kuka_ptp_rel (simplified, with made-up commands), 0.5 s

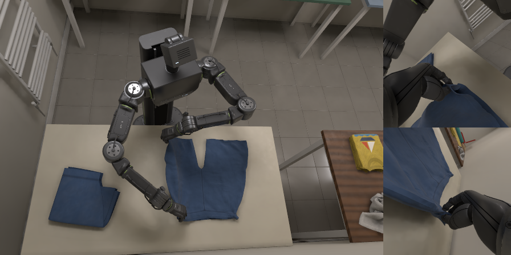R joints 84 45 -94 72 100 -37 -46, 674 -237 76, 33 -13 -93, 50 87 6, 0, tips 14 40 102, 22 49 105, 4 48 105, -10 44 103, -23 45 92. L joints 95 13 -92 117 99 -50 -9, 293 -126 153, 0 0 -100, 35 94 0, 0, tips 10 -43 101, 20 -45 105, 1 -49 106, -11 -42 103, -23 -42 91. Torso joints 659. Base. Camera 738 -388 1445, -31 28 -91, 45 88 12

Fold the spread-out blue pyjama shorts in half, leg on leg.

R: PTP_REL {A1 2.72, A2 -2.49, A3 -0.75, A4 -0.52, A5 -2.51, A6 -2.94, A7 2.81}
L: PTP_REL {A1 1.37, A2 8.43, A3 5.66, A4 1.42, A5 8.17, A6 -6.33, A7 -6.74}
L: GRIP(0.3)
L: SET_thumb({thumb_x -0.1, thumb_y -1.1, thumb_z -0.1})
L: SET_index({index_x 0.0, index_y 1.0, index_z -0.6})
L: SET_little({little_x -0.5, little_y 1.5, little_z 0.1})
